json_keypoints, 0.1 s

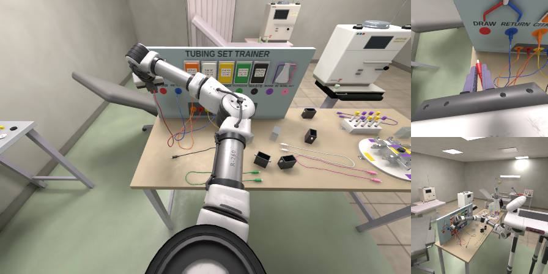R 907 244 282, 57 13 -81, 27 -96 4, 11. Base. Head 0 45. Camera 251 0 626, 71 0 -71, 0 -100 0
{"arm": {"points": [838.3, 228.8, 379.7, 902.5, 259.4, 281.8, 911.0, 229.1, 282.9]}, "base": [0.0, 0.0, 0.000], "head": [0.001, 0.786]}

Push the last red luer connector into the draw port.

{"arm": {"points": [871.9, 240.9, 326.7, 948.0, 256.5, 234.7, 949.8, 236.1, 235.0]}, "base": [0.0, 0.1, 0.000], "head": [0.003, 0.786]}
